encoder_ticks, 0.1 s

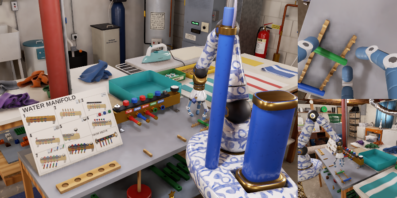R joints -3 20 0 126 1 34 -22, 420 19 82, 0 1 -100, 91 41 0, 50, tips 0 -54 146, 19 12 147, -19 11 147. Torso joints 579. Base. Camera -983 645 856, 88 -23 -41, -24 -97 2
2017,2280,2047,3480,2059,2434,1794,50,0,-54,146,19,12,147,-19,11,147,579,0,0,2048

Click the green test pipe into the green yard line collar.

2070,2281,2037,3502,2057,2414,1734,51,0,-54,146,19,12,147,-19,11,147,579,0,0,2048
